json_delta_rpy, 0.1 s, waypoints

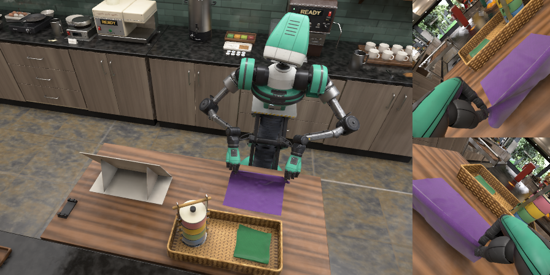R 517 -187 887, 9 2 -100, 98 19 9, 0, tips 13 42 126, 16 54 126, 7 45 63, -10 43 56, -22 42 51. L 519 88 892, 10 -2 -99, -97 20 -11, 0, tips 14 -42 125, 16 -54 126, 6 -45 63, -10 -43 56, -22 -42 51. Base. Camera 1593 -157 2103, -73 -13 -67, -19 98 1

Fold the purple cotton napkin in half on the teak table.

{"right": {"position": {"x": -33.8, "y": -0.7, "z": -47.1}, "rotation": {"roll": -1.3, "pitch": 4.3, "yaw": -0.1}, "thumb": {"thumb_x": 4.3, "thumb_y": 25.2, "thumb_z": -9.7}, "index": {"index_x": 5.2, "index_y": -25.7, "index_z": -11.2}, "middle": {"middle_x": 0.0, "middle_y": -0.7, "middle_z": 1.1}, "ring": {"ring_x": -0.1, "ring_y": 0.3, "ring_z": -0.2}, "little": {"little_x": 0.5, "little_y": -0.3, "little_z": 0.4}}, "left": {"position": {"x": -33.5, "y": -0.5, "z": -47.8}, "rotation": {"roll": 1.1, "pitch": 4.2, "yaw": 0.1}, "thumb": {"thumb_x": 3.4, "thumb_y": -21.5, "thumb_z": -9.3}, "index": {"index_x": 4.8, "index_y": 23.5, "index_z": -10.5}, "middle": {"middle_x": 0.0, "middle_y": 0.0, "middle_z": -0.1}, "ring": {"ring_x": -0.1, "ring_y": -0.3, "ring_z": -0.1}, "little": {"little_x": 0.4, "little_y": 0.0, "little_z": 0.0}}, "base": {"forward": 0.0, "left": -0.6, "turn_left": 0.0}}
